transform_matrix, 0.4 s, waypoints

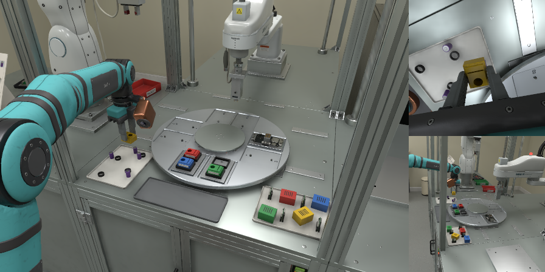R 837 -41 87, 0 1 -100, 87 -49 0, 33. Base. Camera -47 -308 647, 84 0 -54, 0 -100 0
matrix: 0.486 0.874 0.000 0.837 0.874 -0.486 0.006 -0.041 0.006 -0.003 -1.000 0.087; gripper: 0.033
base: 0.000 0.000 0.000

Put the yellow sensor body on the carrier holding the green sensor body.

matrix: -0.218 0.976 0.005 0.817 0.976 0.218 -0.001 -0.111 -0.002 0.004 -1.000 0.097; gripper: 0.022
